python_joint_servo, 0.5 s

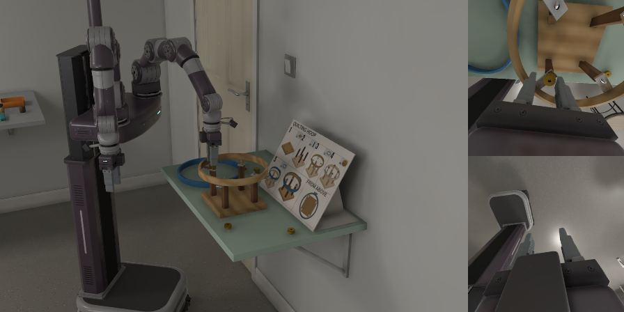R joints 69 2 52 119 1 7 -74, 139 -396 148, 0 1 -100, 7 -100 -1, 53. L joints -42 48 21 64 1 47 -110, 433 -146 163, -1 0 -100, 48 -88 0, 39. Torso joints 790. Base. Camera 941 -2072 972, -20 91 -37, 98 21 -1
right.servo_j([1.209, 0.034, 0.911, 2.078, 0.017, 0.122, -1.293])
right.gripper.move(0.053)
left.servo_j([-0.726, 0.834, 0.361, 1.124, 0.013, 0.823, -1.921])
left.gripper.move(0.039)
torso.move(0.790)
base.move(0.000, 0.000, 0.000)

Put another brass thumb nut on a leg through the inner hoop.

right.servo_j([0.798, 0.209, 0.858, 1.878, 0.007, 0.201, -1.226])
right.gripper.move(0.039)
left.servo_j([-0.599, 0.458, 0.487, 1.488, 0.013, 0.713, -2.048])
